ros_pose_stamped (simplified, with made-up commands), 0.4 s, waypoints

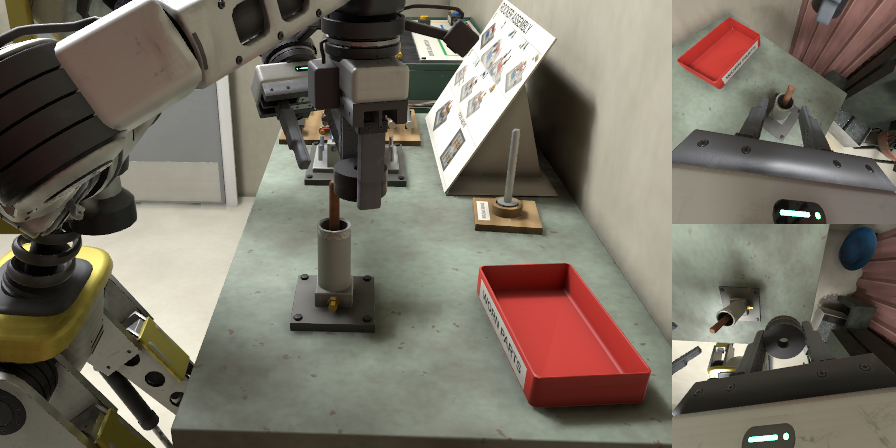R 382 -281 223, 0 0 -100, 23 -97 0, 49. L 348 -105 186, 30 -70 -65, -92 -39 -1, 44. Base. Camera 350 -852 466, 1 89 -45, 100 -2 0
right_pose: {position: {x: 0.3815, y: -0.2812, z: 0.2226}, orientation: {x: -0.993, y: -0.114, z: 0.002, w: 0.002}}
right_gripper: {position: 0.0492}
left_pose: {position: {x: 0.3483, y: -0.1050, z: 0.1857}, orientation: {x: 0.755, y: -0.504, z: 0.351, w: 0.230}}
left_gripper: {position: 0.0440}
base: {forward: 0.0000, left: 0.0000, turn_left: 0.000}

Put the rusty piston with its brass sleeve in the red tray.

right_pose: {position: {x: 0.3822, y: -0.2798, z: 0.2233}, orientation: {x: -0.993, y: -0.115, z: 0.001, w: 0.000}}
right_gripper: {position: 0.0392}
left_pose: {position: {x: 0.3440, y: -0.1171, z: 0.1839}, orientation: {x: 0.752, y: -0.506, z: 0.351, w: 0.236}}
base: {forward: -0.0005, left: 0.0000, turn_left: 0.000}
